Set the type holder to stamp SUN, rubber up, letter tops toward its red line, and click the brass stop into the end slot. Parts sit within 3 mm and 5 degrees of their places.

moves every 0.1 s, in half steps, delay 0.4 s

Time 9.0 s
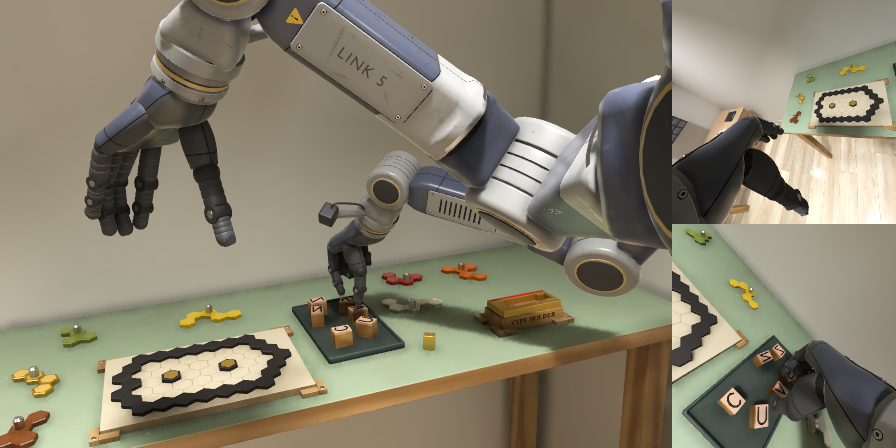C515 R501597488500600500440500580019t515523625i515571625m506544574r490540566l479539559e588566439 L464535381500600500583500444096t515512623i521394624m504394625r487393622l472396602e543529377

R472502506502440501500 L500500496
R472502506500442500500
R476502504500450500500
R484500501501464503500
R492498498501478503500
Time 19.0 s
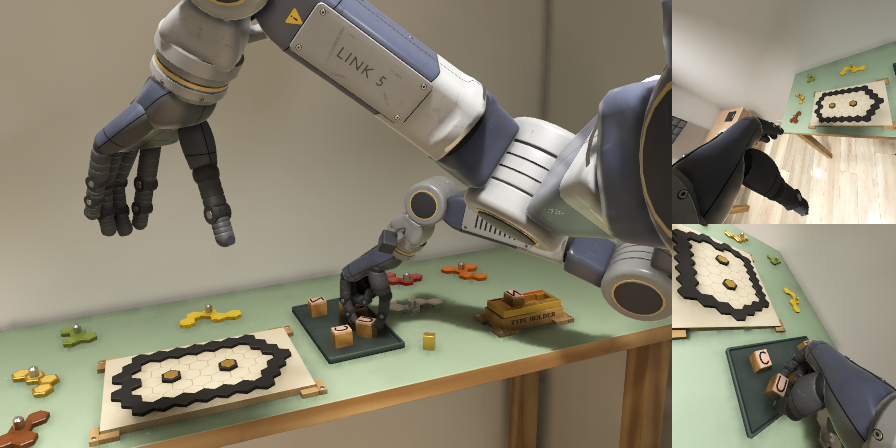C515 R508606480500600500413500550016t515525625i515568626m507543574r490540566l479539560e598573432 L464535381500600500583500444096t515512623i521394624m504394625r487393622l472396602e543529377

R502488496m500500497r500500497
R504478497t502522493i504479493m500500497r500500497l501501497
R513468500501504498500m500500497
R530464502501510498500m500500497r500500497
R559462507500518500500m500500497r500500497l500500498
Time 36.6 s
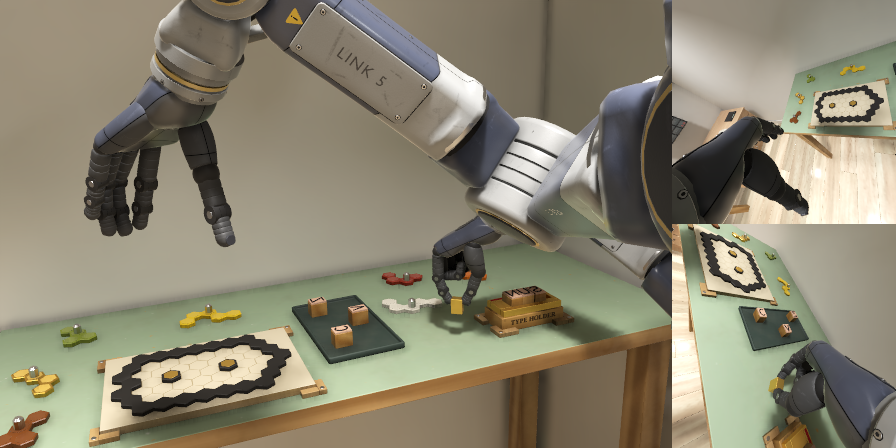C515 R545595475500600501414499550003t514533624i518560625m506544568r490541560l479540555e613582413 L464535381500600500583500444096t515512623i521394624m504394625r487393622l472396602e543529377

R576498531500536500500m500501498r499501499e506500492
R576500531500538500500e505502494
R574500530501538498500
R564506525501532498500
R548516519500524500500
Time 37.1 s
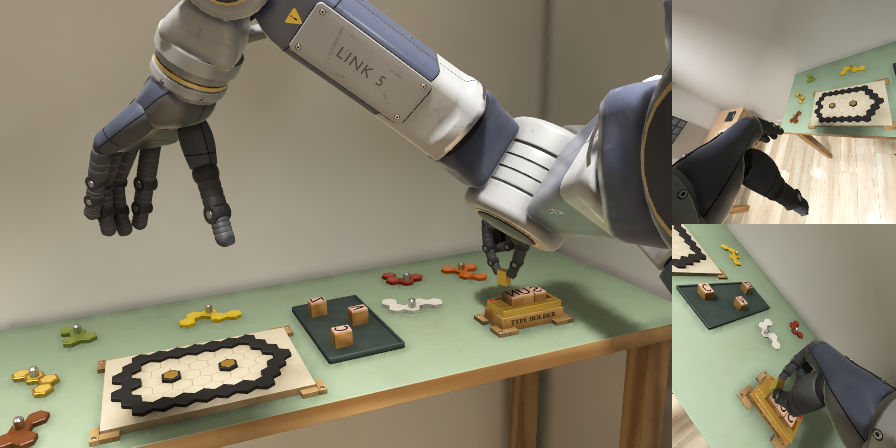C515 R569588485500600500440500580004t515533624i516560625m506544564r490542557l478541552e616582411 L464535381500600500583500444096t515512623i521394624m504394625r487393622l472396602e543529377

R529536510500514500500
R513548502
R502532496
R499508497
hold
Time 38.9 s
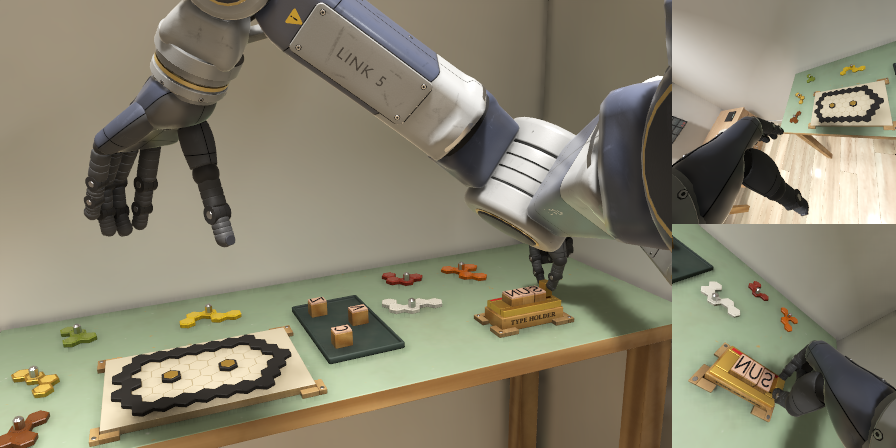C515 R587598493499600500470500596004t515533624i516560625m506545563r490542556l478541551e614584403 L464535381500600500583500444096t515512623i521394624m504394625r487393622l472396602e543529377

R501506498
R499504497
hold
hold
Rt501510497i502489497
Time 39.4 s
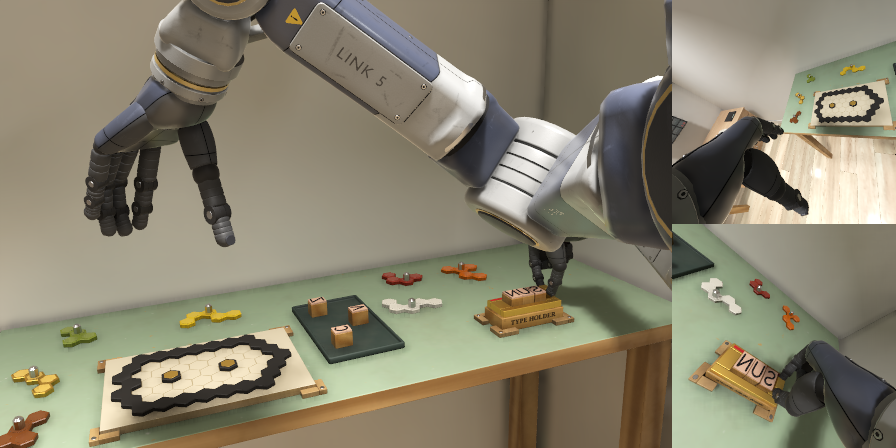C515 R587601493499600500470500595004t515533624i516560625m506545563r490542556l478541551e613585402 L464535381500600500583500444096t515512623i521394624m504394625r487393622l472396602e543529377

Rt500499500i500499500
Rt500498500i500501500
Rt500498500i499503500
Rt500498500
R502500496
Ri500502500
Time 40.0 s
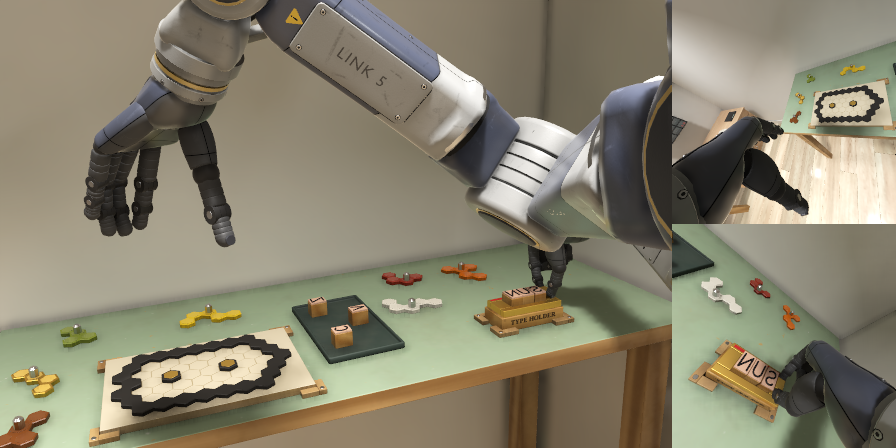C515 R587601493499600500470499596005t515532624i516561626m506545563r490542556l478541551e613585401 L464535381500600500583500444096t515512623i521394624m504394625r487393622l472396602e543529377

hold
R501492498t501499500i500504500
R501480498
R501474498t500505500i501495500m500499512r500498510l501498508
R499480497501500498500t499505500i500494500
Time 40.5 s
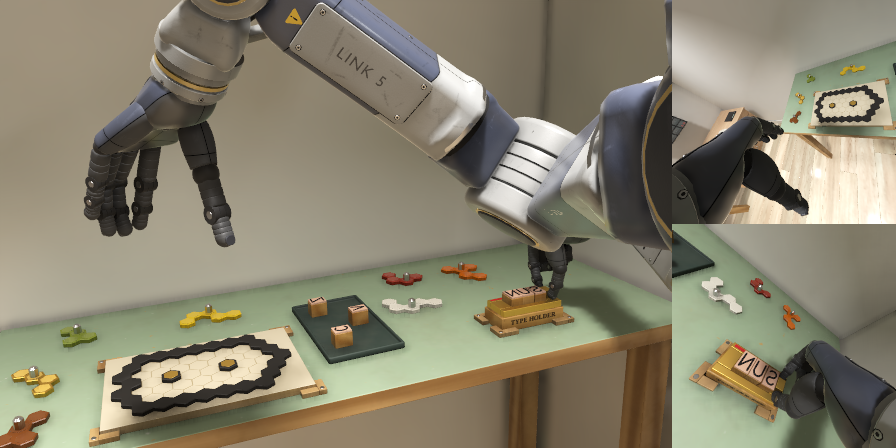C515 R587601493499600500470499595009t515529624i515563626m506545563r490542556l478541551e613585401 L464535381500600500583500444096t515512623i521394624m504394625r487393622l472396602e543529377

hold
R498498499t500504500i500494500
R501500498t500504500l500500501
Ri501494500
Rt500504500i501493499
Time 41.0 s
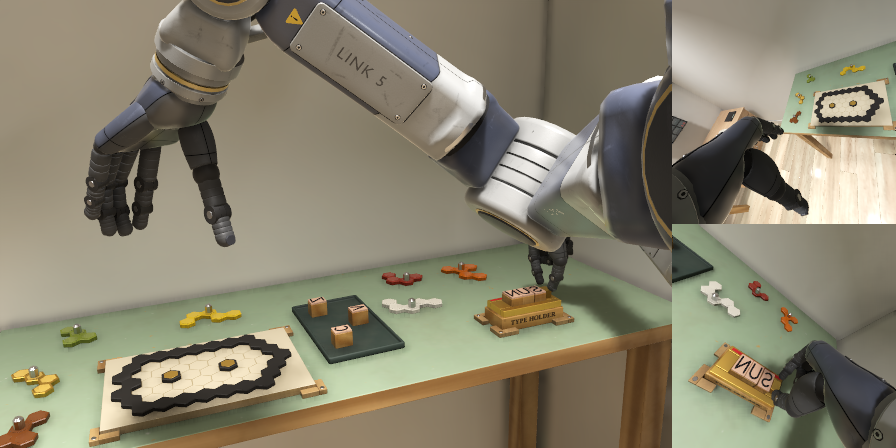C515 R587598493499600500470500596005t515532624i516562626m507543571r490540564l479539557e614584403 L464535381500600500583500444096t515512623i521394624m504394625r487393622l472396602e543529377

Rt500504500
Rt500504500
Rt500504500
Rt500502500
Rt500506498i501494498m500500498r500500498l500500499
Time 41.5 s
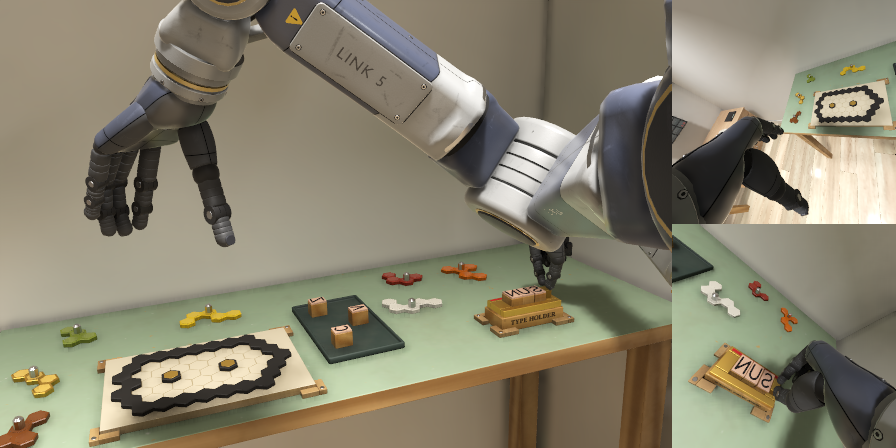C515 R587598493500600500470500596000t515537624i516554626m507544575r490540566l479539560e614584403 L464535381500600500583500444096t515512623i521394624m504394625r487393622l472396602e543529377

Rt500505498m500500497r500500497l501500497
Rm500500497
R501500498i501495499m500500497r500500497l501500497
Rm500500497l500501498
R501502498m500500497r500501498
R501506498r500501498l500501499
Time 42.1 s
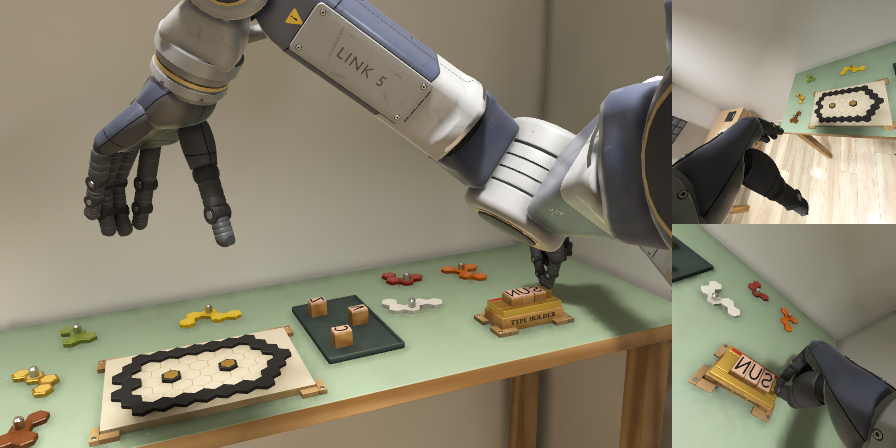C515 R587598493500600500470500596000t515540624i517552625m507544573r490540565l478539559e614584403 L464535381500600500583500444096t515512623i521394624m504394625r487393622l472396602e543529377

R501510498
R501516498
R501520498498500499500
R501524498
R501530498
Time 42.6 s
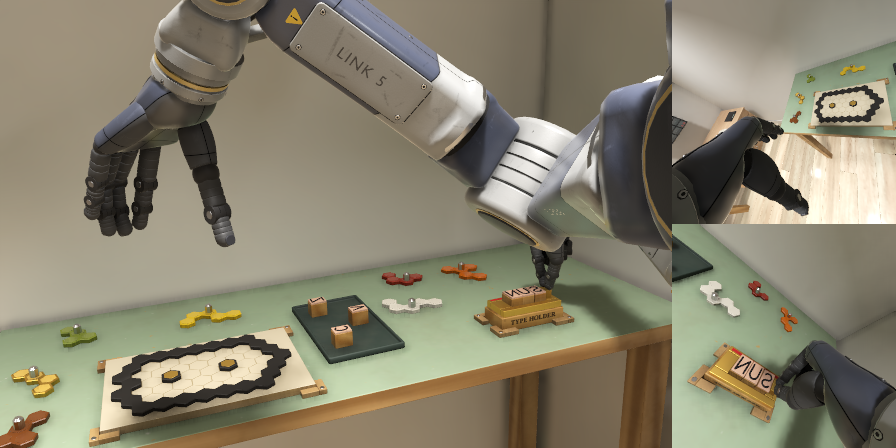C515 R587598493499600501470499596000t515539624i517551625m507544569r490541561l478540555e613584403 L464535381500600500583500444096t515512623i521394624m504394625r487393622l472396602e543529377

R501532498
R502538496496500498500
R502542496
R501546498
R502550496
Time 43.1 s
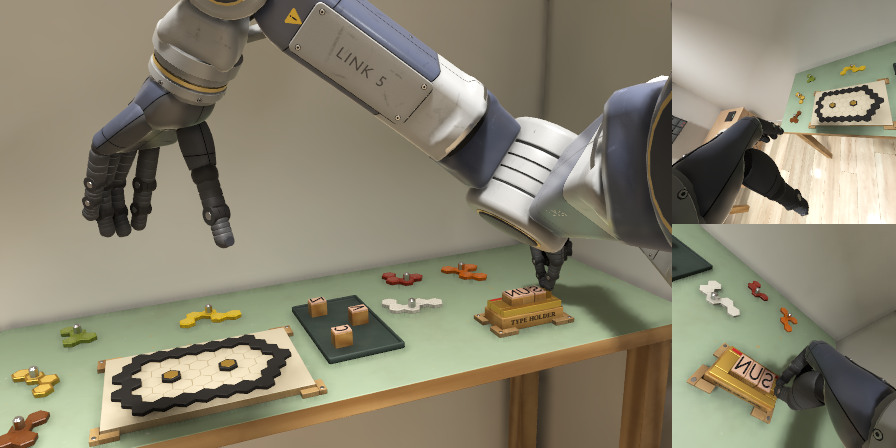C515 R587598493499600502471498596000t514539624i517550625m507544568r490541561l478540555e613584403 L464535381500600500583500444096t515512623i521394624m504394625r487393622l472396602e543529377

R503504504500500500500 L502500505
hold
R502504505500500500500
hold
hold
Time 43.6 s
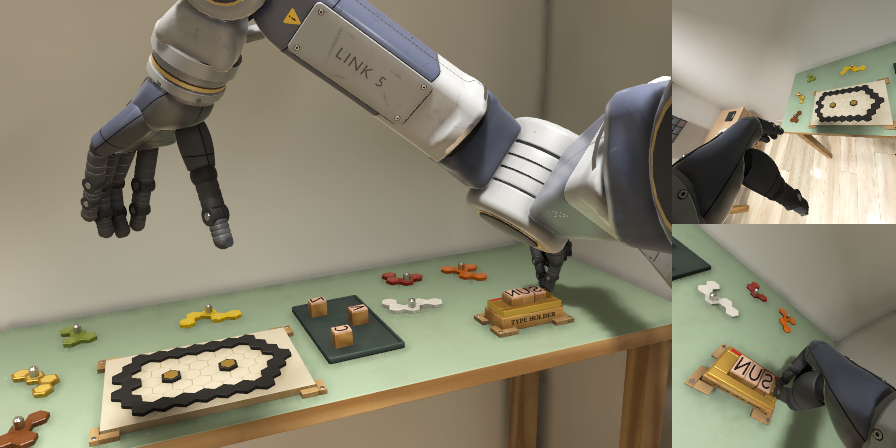C515 R587599494499600504471496596000t514537625i517549625m507544568r490541561l478540555e613584402 L464535380500600500583500444096t515512623i521394624m504394625r487393622l472396602e543529377

R502506501
hold
hold
R501498498t501505499i500501500m500500501r500500501l501500501
R501488498i499503500m500500504r500500502l500500502
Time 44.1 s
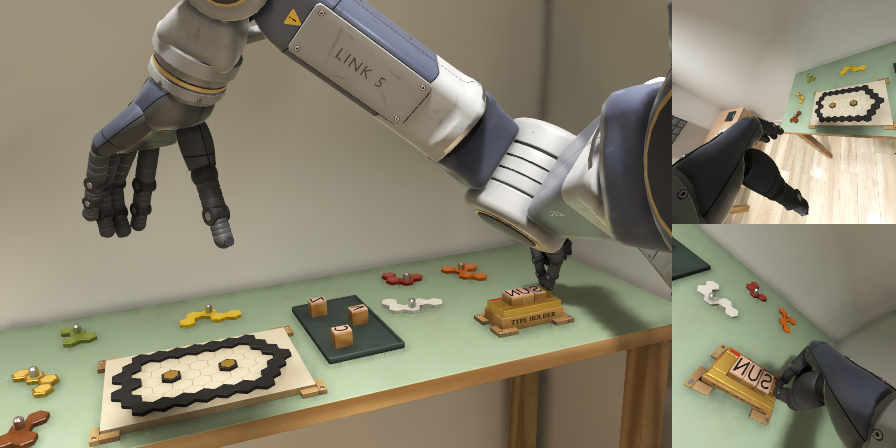C515 R587598494500600503471497596000t515537625i517549625m507544568r490541561l478540555e613584403 L464535381500600500583500444096t515512623i521394624m504394625r487393622l472396602e543529377

R501466498t500494500i498513501m500500505r500499505l500500503
R504442497t500485499i498522500m500500505l500500502
R513420495t500481500i498524500r500500502l500500502
R523408494r500500501
R529416494t500492500i500508500
R529434496l501499501e528478547
R520460496
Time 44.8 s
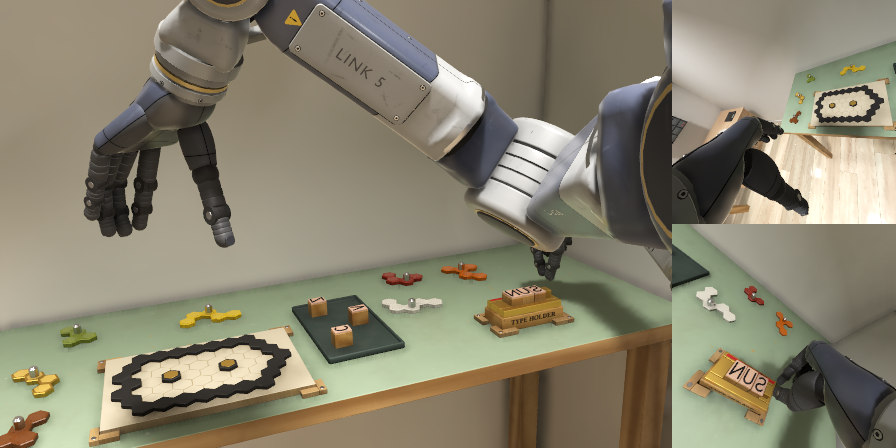C515 R587592494500600503471497596002t515533625i516559626m507544573r490540565l478540558e614584406 L464535381500600500583500444096t515512623i521394624m504394625r487393622l472396602e543529377

R509480495
hold
hold
hold
R501498498
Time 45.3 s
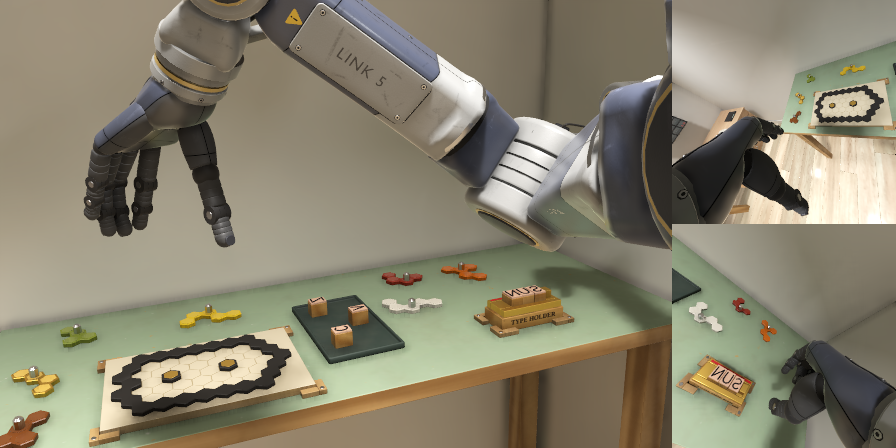C515 R594573494500600503471497596025t515519625i515575626m507544574r490540566l479539559e621579419 L464535381500600500583500444096t515512623i521394624m504394625r487393622l472396602e543529377

hold
hold
hold
hold
hold
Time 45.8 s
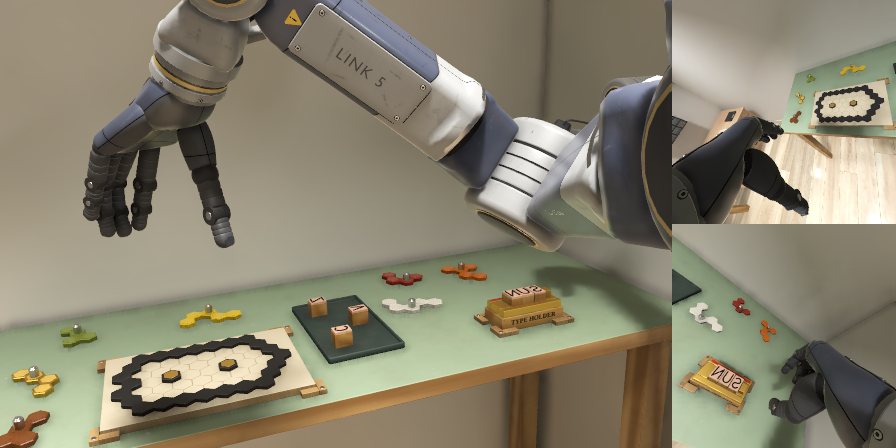C515 R594572494500600503471497596026t515519625i515575625m507544574r490540566l479539559e621578419 L464535381500600500583500444096t515512623i521394624m504394625r487393622l472396602e543529377

hold
hold
hold
hold
hold
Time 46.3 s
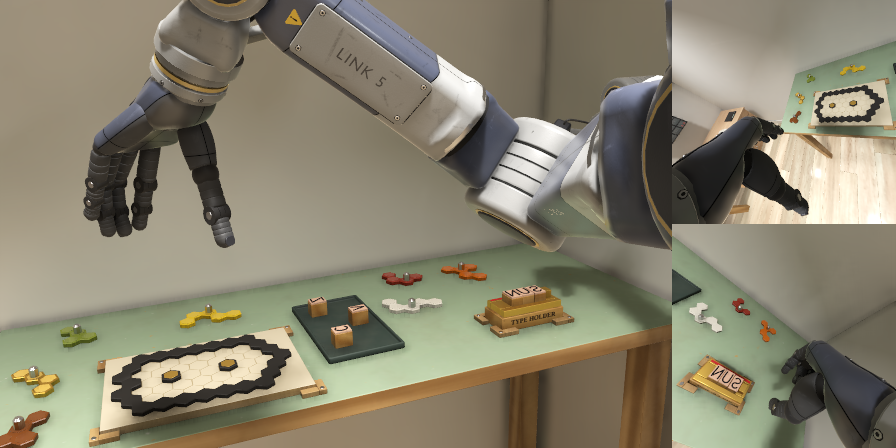C515 R594572494500600503471497596026t515519625i515575625m507544574r490540566l479539559e621578420 L464535381500600500583500444096t515512623i521394624m504394625r487393622l472396602e543529377

done
